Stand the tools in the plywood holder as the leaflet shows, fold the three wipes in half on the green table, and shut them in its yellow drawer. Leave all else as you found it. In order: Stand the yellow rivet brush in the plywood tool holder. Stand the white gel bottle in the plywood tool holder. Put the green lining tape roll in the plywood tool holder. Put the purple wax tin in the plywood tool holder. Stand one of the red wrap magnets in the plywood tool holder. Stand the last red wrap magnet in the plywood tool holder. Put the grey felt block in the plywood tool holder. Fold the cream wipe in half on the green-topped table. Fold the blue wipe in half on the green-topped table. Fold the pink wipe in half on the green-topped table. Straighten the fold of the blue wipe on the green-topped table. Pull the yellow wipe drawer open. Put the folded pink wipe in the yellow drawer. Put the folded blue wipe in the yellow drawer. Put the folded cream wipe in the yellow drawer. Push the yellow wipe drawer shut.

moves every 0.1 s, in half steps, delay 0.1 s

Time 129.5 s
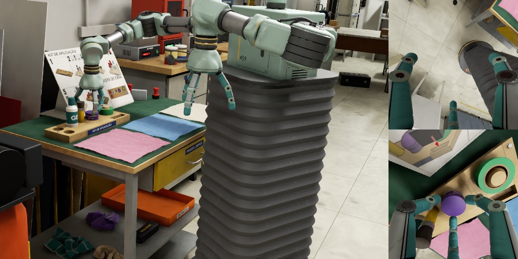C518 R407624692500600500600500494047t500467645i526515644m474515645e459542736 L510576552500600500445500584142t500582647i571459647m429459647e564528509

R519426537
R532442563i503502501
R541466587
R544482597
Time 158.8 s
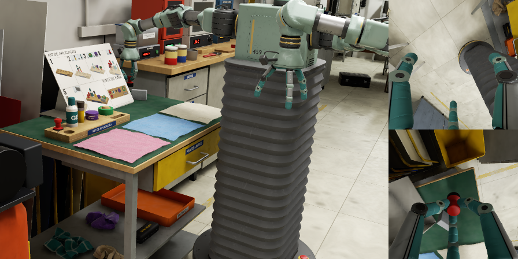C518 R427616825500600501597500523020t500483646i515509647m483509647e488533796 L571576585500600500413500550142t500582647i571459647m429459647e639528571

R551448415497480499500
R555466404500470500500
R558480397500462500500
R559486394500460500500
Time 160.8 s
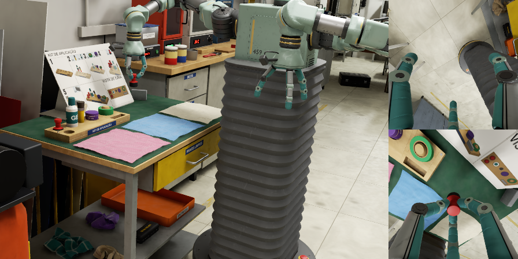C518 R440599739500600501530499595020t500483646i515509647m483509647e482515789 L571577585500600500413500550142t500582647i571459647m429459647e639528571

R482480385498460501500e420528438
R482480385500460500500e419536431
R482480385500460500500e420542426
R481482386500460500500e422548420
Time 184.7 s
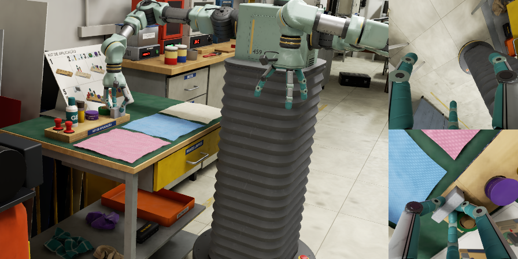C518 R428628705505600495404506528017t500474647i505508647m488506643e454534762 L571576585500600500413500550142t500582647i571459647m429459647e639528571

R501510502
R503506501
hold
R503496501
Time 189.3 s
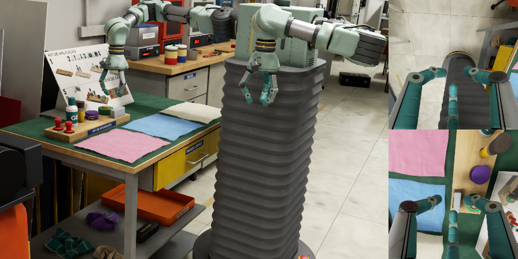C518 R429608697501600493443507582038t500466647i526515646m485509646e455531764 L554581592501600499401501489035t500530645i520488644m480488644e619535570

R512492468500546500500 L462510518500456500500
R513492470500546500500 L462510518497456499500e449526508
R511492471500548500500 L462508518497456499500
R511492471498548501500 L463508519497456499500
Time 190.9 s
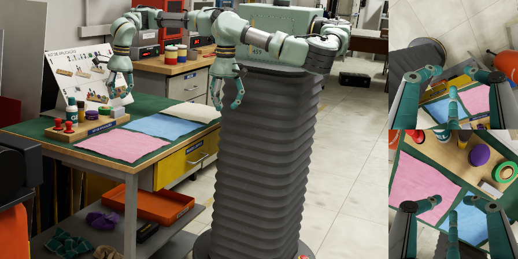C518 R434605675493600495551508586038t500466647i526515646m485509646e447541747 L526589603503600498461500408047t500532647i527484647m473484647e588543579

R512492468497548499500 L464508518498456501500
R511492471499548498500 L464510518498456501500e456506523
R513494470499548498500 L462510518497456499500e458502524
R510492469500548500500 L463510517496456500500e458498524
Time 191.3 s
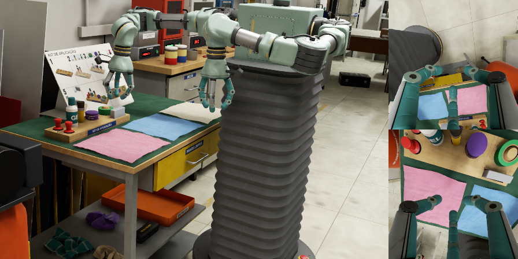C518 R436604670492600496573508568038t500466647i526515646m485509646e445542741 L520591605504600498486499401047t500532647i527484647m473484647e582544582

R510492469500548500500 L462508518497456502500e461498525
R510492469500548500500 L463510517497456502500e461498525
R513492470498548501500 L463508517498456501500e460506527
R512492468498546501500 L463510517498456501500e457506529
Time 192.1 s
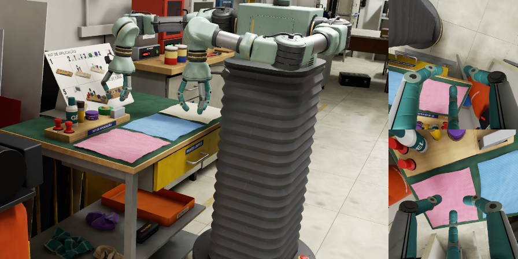C518 R438602659492600500598508520038t500466647i526515646m485509646e443546729 L506595611505600497537496407047t500532647i527484647m473484647e569544591

R512492468498548501500 L462508518497456502500e460500535
R512492468498548501500 L463508519498456501500e461500536
R510492469499548498500 L464508518498456501500e461498536
R511492471499548498500 L464510518497456499500e458494540
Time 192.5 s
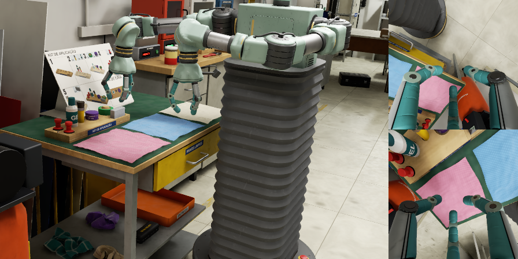C518 R440602654492600501600508496038t500466647i526515646m485509646e442547724 L500597613505600497556495418047t500532647i527484647m473484647e565544595

R511494471500546500500 L463510517496458500500e461496541
R509492472498544501500 L465508516497460502500
R508492474498538501500 L469506514497464502500
R508492477498534501500 L475506512497468502500
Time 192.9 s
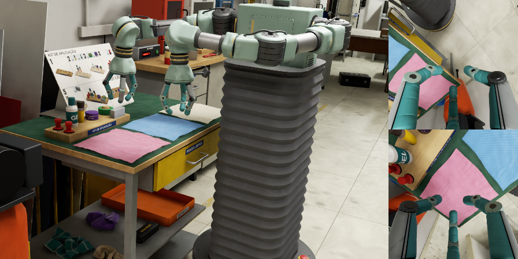C518 R441601649493600503595507469038t500466647i526515646m485509646e442549718 L494599616506600497575493434047t500532647i527484647m473484647e559543601

R508494482500528500500 L481504511498474501500e478498529
R506494487500522500500 L486502508498480501500e479490524
R507496492500514500500 L491500505498488501500
hold
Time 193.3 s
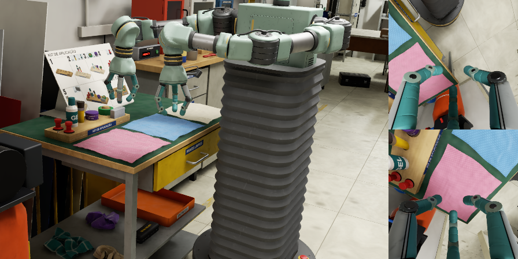C518 R442600646494600504587507452038t500466647i526515646m485509646e442550713 L489600617507600497585493448047t500532647i527484647m473484647e555543606

hold
L504496502
hold
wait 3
L505496501
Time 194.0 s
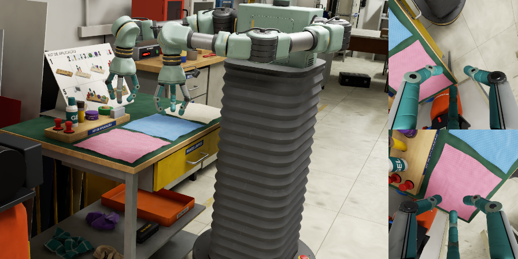C518 R442601645494600504586507450038t500466647i526515646m485509646e442550713 L488600618506600496586493450047t500532647i527484647m473484647e554542606

hold
R503496501
L505496501
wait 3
B500501497
B501502492
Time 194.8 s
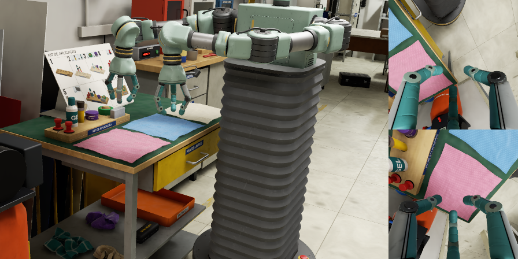C518 R442600645494600504586507450038t500466647i526515646m485509646e442550713 L489600618506600496586493450047t500532647i527484647m473484647e555542606

B501504484
B502505477
B503507470
B504509463
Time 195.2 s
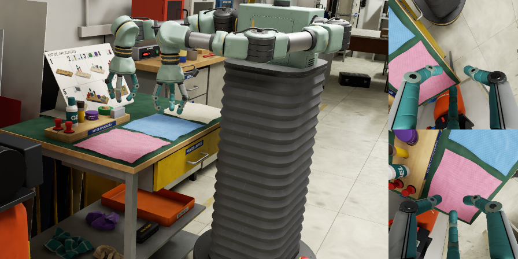C518 R441600650494600504584507446038t500466647i526515646m485509646e444550718 L487600621506600496584493446047t500532647i527484647m473484647e552542606

B504511456
B505512450
B505514444
B506515438
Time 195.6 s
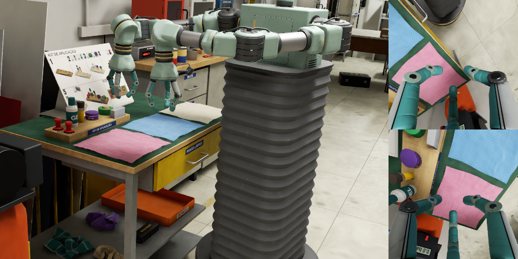C518 R439600664495600505577507436038t500466647i526515646m485509646e450550731 L481600629506600495577493436047t500532647i527484647m473484647e544542607

B506516433
B507517429
B508518425
B508519421
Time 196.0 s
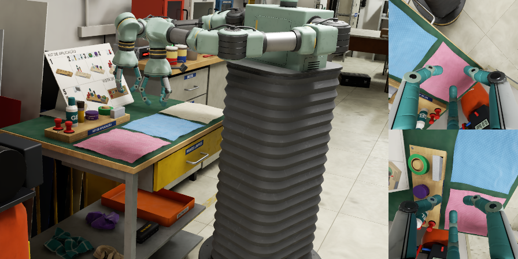C518 R440600690496600506561507421038t500466647i526515646m485509646e468550755 L473600647505600494561493421047t500532647i527484647m473484647e528542612

B508519418
B509520416
B509520414
B509521412
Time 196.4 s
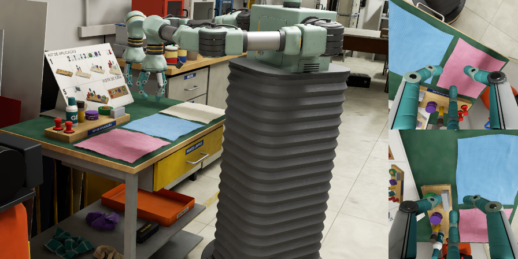C518 R446600714497600506544507410038t500466647i526515646m485509646e484550770 L470600665503600493543493410047t500532647i527484647m473484647e517542618

B509521412
B509521412
B509520413
B509520415
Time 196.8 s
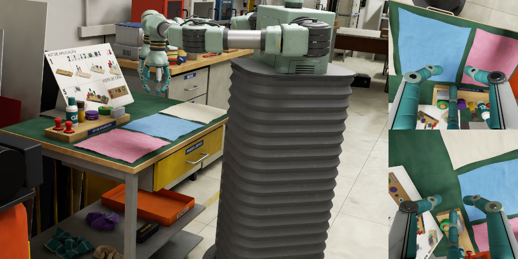C518 R462600744499600507516507402038t500466647i526515646m485509646e518550788 L471600690501600493516493402047t500532647i527484647m473484647e502542634

B509520417
B508519419
B508519422
B507518426
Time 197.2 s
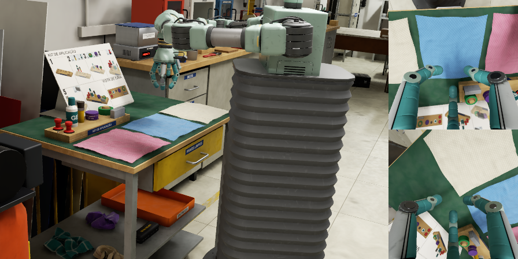C518 R482600765501600507492507401038t500466647i526515646m485509646e547550794 L477600710499600493492493401047t500532647i527484647m473484647e494542648

B507517430
B506515435
B506514440
B505513446
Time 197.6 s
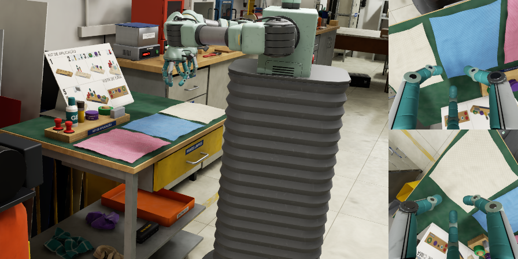C518 R500600776502600507475507404038t500466647i526515646m485509646e565550794 L485600724498600493474493404047t500532647i527484647m473484647e491542657

B505512451
B504510458
B503508465
B502507472
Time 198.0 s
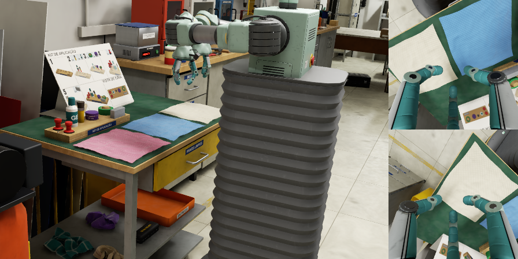C518 R517600784503600506460507409038t500466647i526515646m485509646e585550791 L494600734497600493459493409047t500532647i527484647m473484647e490542669

B502505479
B502504486
hold
hold
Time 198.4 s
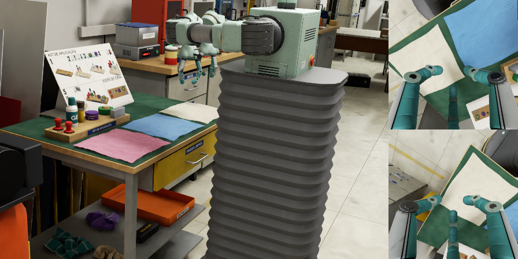C518 R523600786503600506455507411038t500466647i526515646m485509646e590550790 L498600738497600493455493411047t500532647i527484647m473484647e489542672

hold
hold
R502504496t500502500i501500500m492505501 L502504496
R502512496i502501500m487507500 L501512497
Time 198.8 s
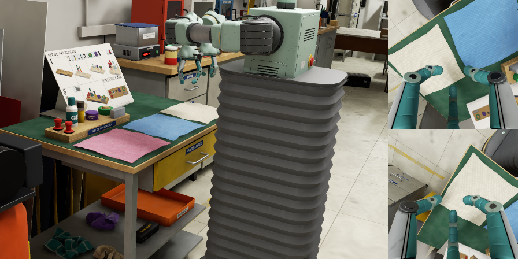C518 R523600786503600506455507411038t500466647i526515646m485509646e590550790 L498600738497600493454493411047t500532647i527484647m473484647e489542671

R503524498 L501526497
R503534498m493504500 L502536499
R504548500 L503548501
R506558499500502500500 L503556501500502500500
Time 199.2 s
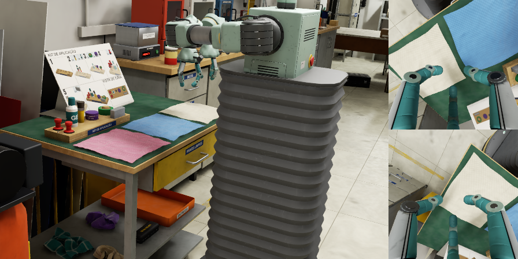C518 R523605786503600506455507411047t500468647i528516646m473515646e591553789 L498605738497600493454493411047t500532647i527484647m473484647e490546672

R508566498 L505566501
R508570498 L504572502
R508574498 L503576501
R506574499501502502500 L503576501
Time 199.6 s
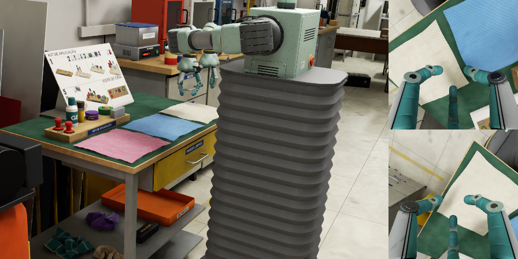C518 R524615787504600506454507411048t500468647i528516646m473516647e592557788 L498615739497600493454492412047t500532647i527484647m473484647e492552672

R505572497 L503572501503502501500
R505568497 L502568499
R503558498 L501558497
R502548499 L502550496
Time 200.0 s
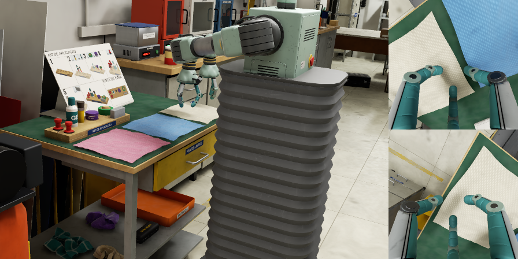C518 R525629787503600506453507412048t500468647i528516646m473516647e593564786 L498629740497600494453493412047t500532647i527484647m473484647e496561673

R501536497 L502538496
R501528497500502500500 L502526496
R501514497 L502514496
hold
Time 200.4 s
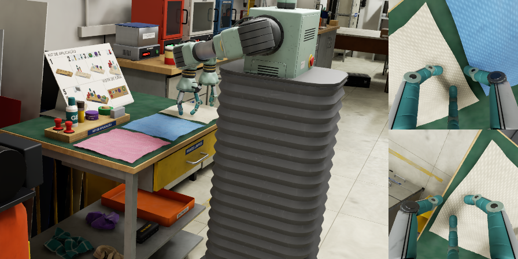C518 R525635787503600506453507412048t500468647i528516646m473516647e593567785 L498635740496600494453493412047t500532647i527484647m473484647e498564673

hold
hold
R501498497 L500498496
R501502497 L500502496
R502508499 L500508496
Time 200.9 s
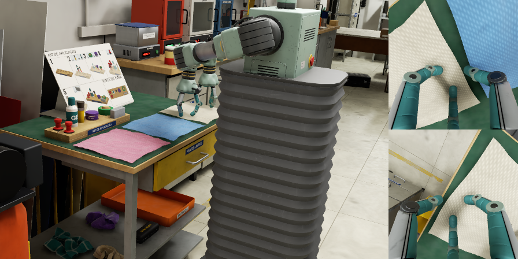C518 R525636787503600506452507412048t500468647i528516646m473516647e593567785 L498636740496600494453493412047t500532647i527484647m473484647e499565673

R502512499 L500512496
R502512499 L502512496
R501508497 L502510496
R502508496 L501508495
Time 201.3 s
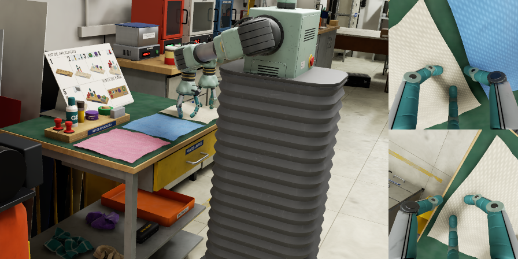C518 R525638787503600506452507412047t500468647i528516646m473516646e593568785 L498638740496600494453493412047t500532647i527484647m473484647e499566673

hold
R502504499i500500501 L500506496
R502504499 L500504496i501499500
Rm500502501
Li502499501
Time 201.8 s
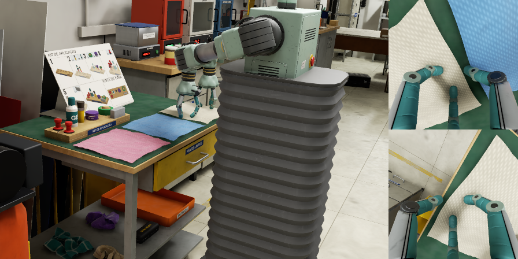C518 R525638787503600506452506412047t500468647i528516646m473515646e593569785 L498638740496600495453494412047t500532647i527485646m472485646e500566673

hold
Rm499502501
Lm500498501
Li502498501
hold
Rt500506500i496498501m504498501 Lt500495500i497502501m504502500
R502504496i496498500m504498500 L502504496
Rt500506500m505498500 Lt500495500i496502500
Rt500506500i494498500m506498500 Lt500495500i495502500m505502500
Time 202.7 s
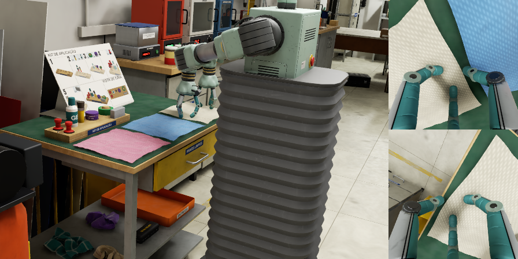C518 R525638787503600506452506412044t500472647i528515647m473514647e593569785 L498638740496600495453494412044t500528647i527485647m473485647e500566673

R502504499t500505500m502500500 L500504496t500495500i495502500m505502500
Rt500506500i499501500 Lt500495500
R502504499t500506500i499501499 Lt500495500i494502500m502500500
Rt500505500m502500499 Lt500495500i498500500
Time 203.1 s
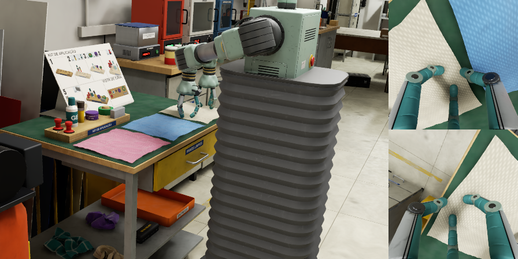C518 R525638787503600506452506412038t500480647i527515647m473514647e592569785 L499638740497600495453494412036t500522647i525487647m476487647e500566674

Rt500506500 L497502495t500495500
Rt500506500 Lt500495500
Rt500506500i499501500m501500500 Lt500495500
Rt500506500 Lt500495500m500499500
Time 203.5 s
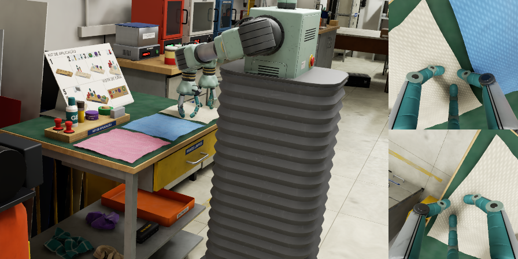C518 R525638787503600506452506412034t500487647i528515646m474514647e592569785 L499638740497600494453494412032t500516647i525486647m476487647e500566674

Rt500506500i500501500 Lt500495500
Rt500506500 Lt500495500
Rt500506499 Lt500495500
Rt500506499 Lt500495500
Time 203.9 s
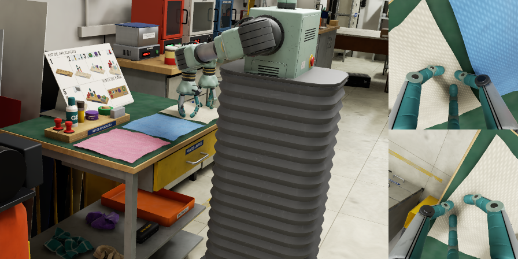C518 R525638787503600506452506412030t500493647i528515646m474514647e592569785 L499638740497600494453493412028t500511647i525486647m476487647e500566674

Rt500504498i495498499m506497498 Lt500495500
Rt500510494i484492495m516491494 Lt500495500
R503504498t500516488i475487488m526486487 Lt500495500
Rt500499502i503502501m499501501 Lt500497498i495502498m505502498
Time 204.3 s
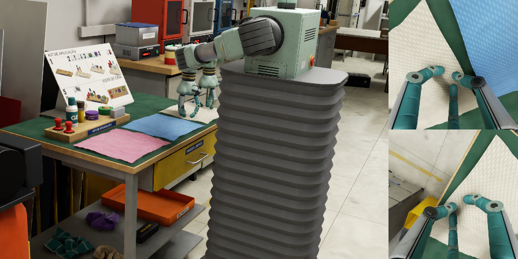C518 R525638786503600506452506412020t500500644i526514645m479512645e592569785 L499638740497600494453493412024t500505647i525486647m476487647e500566674

Rt500494506m496502505 Lt500492495i485507495m514507495
Rm496503505 Lt500486490i476513489m522512489
Rm499501503 L499500494500500500500t500483488i473515485m524514486
Rm501500502 Lt500487491i482511489m518510489
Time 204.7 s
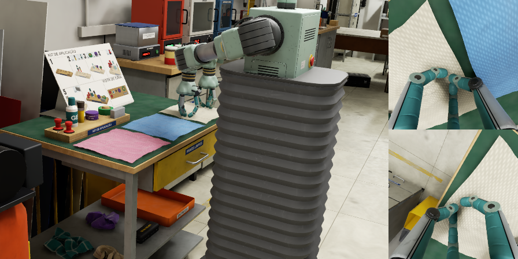C518 R525639787503600506452507412014t500503645i523513645m485508645e592569785 L498639740497600494453493412007t500496642i514492643m487492643e500566674

R502502496m502499501 Lt500506506i504498505m496498505
R502504496m502499501 Li504497505
Rm503499501 Lt500510505i502498504m498498504
Lt500503502i498500502m501500502
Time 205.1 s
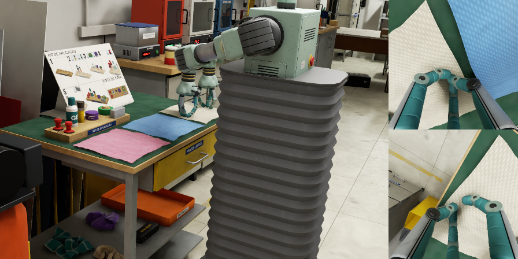C518 R524638787503600506452507412014t500501646i526513645m486507646e592569785 L498639740497600494453493412006t500497645i514494645m486493645e500566673

Rm504498500 L501502497i497500501m503500501
Rt500506496i492497498m508496496 Li496501501m503501501
R505504497t500513491i482491493m517491489 Li495501500m504501500
Rt500520486i473486487m525486481 Li495501500m505502500
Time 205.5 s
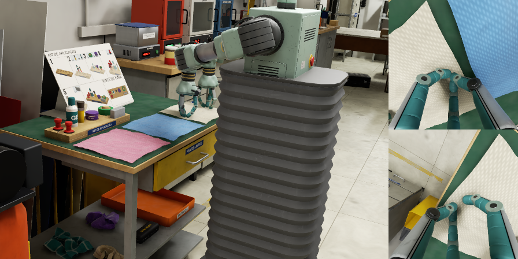C518 R524638787502600506452507412014t500501646i526514646m488506646e592569785 L498638740497600494453493412003t500500647i513494647m487494647e500566674

Rt500517488i479488489 Li498499500m506502500
R502502496t500514490i488493494 Li498499499m506502499
R501496497500500500500t500492505i506504507m497501502 L502498496t500494497i491503496m509503496
L502498496t500486492i481509489m518508489
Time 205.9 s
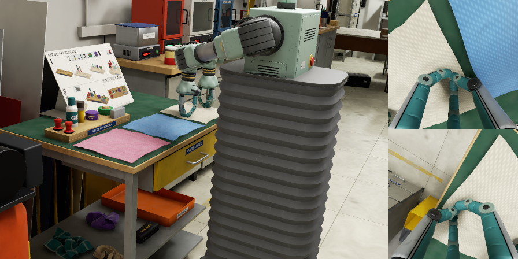C518 R524639787503600506452507412005t500508642i511506640m490506645e592569785 L498638740497600494453494412002t500501647i512495647m489495648e500566674

Ri504503505m497502502 Lt500479486i473514481m526513481
Ri498500502 Lt500479485i473515480m527515479
Rt500498501i497499501
L501494495
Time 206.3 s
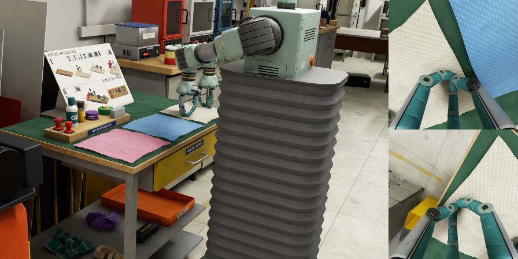C518 R525638787503600506452506412005t500501646i514508646m487506646e593569785 L498638740497600494453493412000t500498646i509495646m491495646e500566674

R500494500i496498500 L500490496
R500490500i495498500 L500484496
R500482500i495498500 L501480497
R501476497i494497500 L502476496
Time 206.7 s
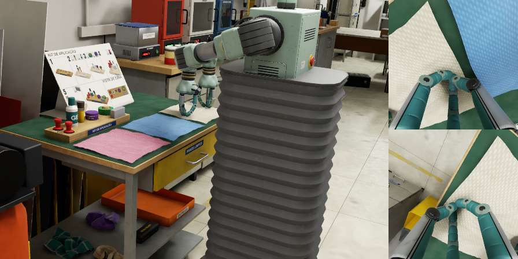C518 R524638787503600506453506412004t500500647i512507647m486507647e593568785 L498637740497600494453493412000t500498646i509495646m491495646e500565674

R501474497i494497499 L502474496t500485487i474514480m525514480
R502476496i493496499 L502476496t500492492i482510488m518510488
Ri492496498 Lt500498496i490505494m509505494
Rt500500498i492496496m505498498 Lt500503500i498500499m502500499
